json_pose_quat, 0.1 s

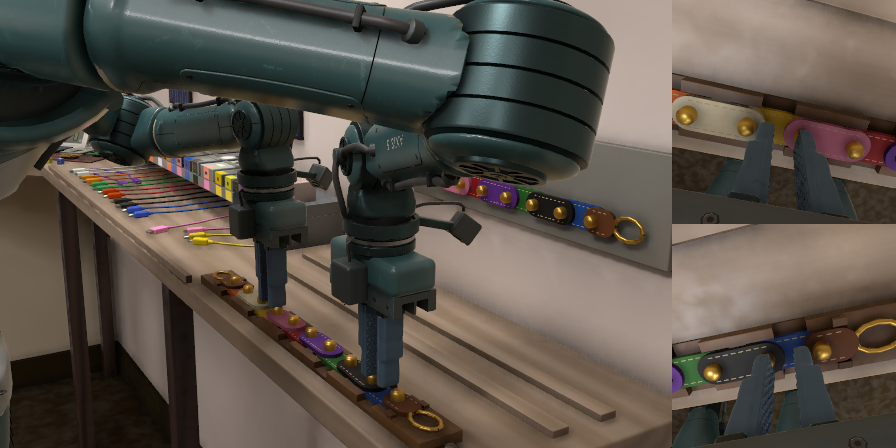R 357 -167 29, 2 2 -100, 2 -100 -2, 17. L 357 77 29, 1 -1 -100, 1 -100 1, 17. Base. Camera -30 -770 359, 47 84 -25, 87 -49 0
{"right": {"position": [0.357, -0.167, 0.029], "rotation": [0.008, -1.000, -0.009, -0.008], "gripper": 0.017}, "left": {"position": [0.357, 0.077, 0.029], "rotation": [0.006, 1.000, 0.005, 0.006], "gripper": 0.017}, "base": [0.000, 0.000, 0.000]}

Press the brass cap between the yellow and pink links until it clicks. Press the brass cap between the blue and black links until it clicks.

{"right": {"position": [0.357, -0.169, 0.010], "rotation": [0.001, -1.000, -0.007, 0.001], "gripper": 0.018}, "left": {"position": [0.356, 0.078, 0.010], "rotation": [-0.005, 1.000, 0.006, -0.003], "gripper": 0.018}}
